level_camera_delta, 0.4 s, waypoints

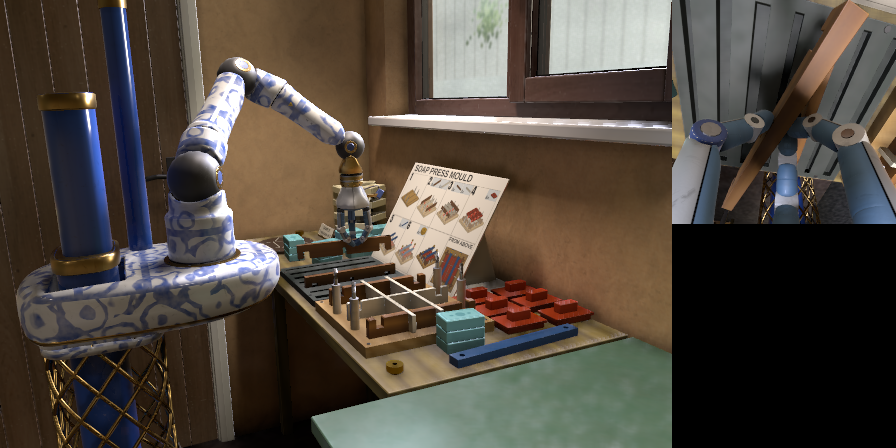R 31 376 1493, 0 100 0, 7 0 -100, 8, tips 0 -19 147, 7 6 143, -3 6 145. Base. Camera 468, -1 21 98, 100 4 0

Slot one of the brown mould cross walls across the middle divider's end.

R545488380500553501492t500520490i485490490m518485484 B500500500
